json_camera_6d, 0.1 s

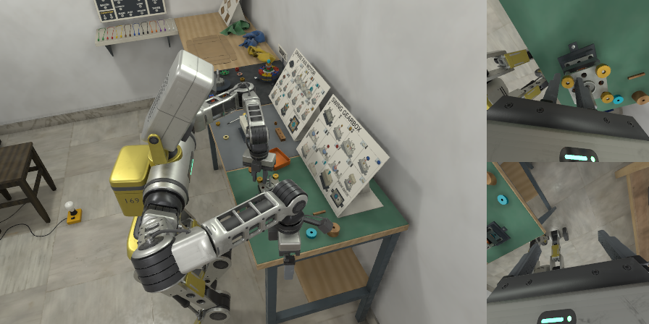R 107 229 878, 5 74 67, 0 67 -74, 110. L 61 63 1313, 5 74 67, 94 19 -28, 29. Base. Camera 1055, -5 -74 -67
{"right": {"position": [0.107, 0.229, 0.878], "rotation": [0.999, -0.039, -0.032, 0.002, 0.671, -0.742], "gripper": 0.110}, "left": {"position": [0.061, 0.063, 1.313], "rotation": [0.333, -0.644, 0.689, 0.941, 0.189, -0.279], "gripper": 0.029}, "base": [0.000, 0.000, 0.000]}

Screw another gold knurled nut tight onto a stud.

{"right": {"position": [0.107, 0.229, 0.877], "rotation": [0.999, -0.039, -0.032, 0.002, 0.671, -0.742], "gripper": 0.110}, "left": {"position": [0.061, 0.063, 1.312], "rotation": [0.341, -0.642, 0.686, 0.939, 0.194, -0.284], "gripper": 0.000}, "base": [0.000, 0.000, 0.000]}
